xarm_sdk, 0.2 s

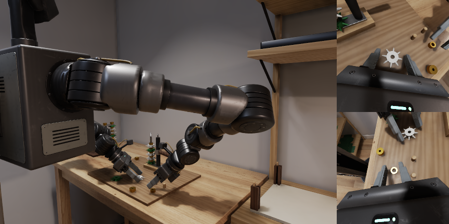R 394 -177 48, -6 71 -71, 100 9 0, 32. L 456 -50 29, 40 -58 -71, -82 -57 0, 67. Base. Camera -258 -667 418, 84 53 -11, 53 -84 -2
right.set_servo_cartesian([393.9, -176.6, 47.6, -179.8, -45.1, 94.9])
right.set_gripper_position(246)
left.set_servo_cartesian([455.5, -49.6, 29.1, -179.8, -45.0, -55.4])
left.set_gripper_position(516)
base.move(0.0, 0.0, 0.0)

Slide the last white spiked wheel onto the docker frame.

right.set_servo_cartesian([393.7, -176.7, 47.5, -180.0, -45.1, 94.9])
left.set_servo_cartesian([455.5, -49.5, 29.1, -180.4, -45.1, -55.0])
left.set_gripper_position(361)
base.move(-0.1, 0.0, 0.0)
